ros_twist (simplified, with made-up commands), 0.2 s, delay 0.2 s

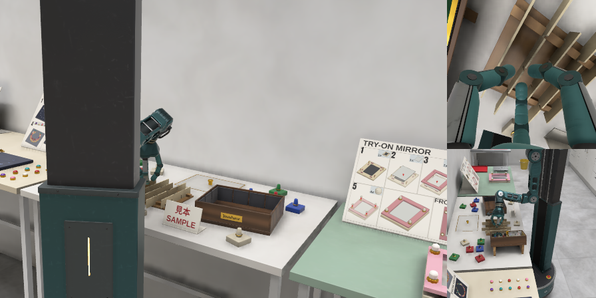R 362 -54 67, 12 -5 -99, -46 -89 -1, 22, tips 0 -19 152, 17 10 152, -16 9 152. Base. Camera -1104 -286 538, 97 -3 -23, -1 -100 6

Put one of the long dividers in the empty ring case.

twist: {linear: {x: 0.000, y: 0.000, z: 0.000}, angular: {x: 0.00, y: 0.00, z: 0.00}}
gripper: {position: 0.021}
thumb: {thumb_x: 0.000, thumb_y: 0.000, thumb_z: 0.000}
index: {index_x: 0.000, index_y: 0.000, index_z: 0.000}
middle: {middle_x: 0.000, middle_y: 0.000, middle_z: 0.000}
cmd_vel: {linear: {x: 0.000, y: 0.000}, angular: {z: 0.00}}
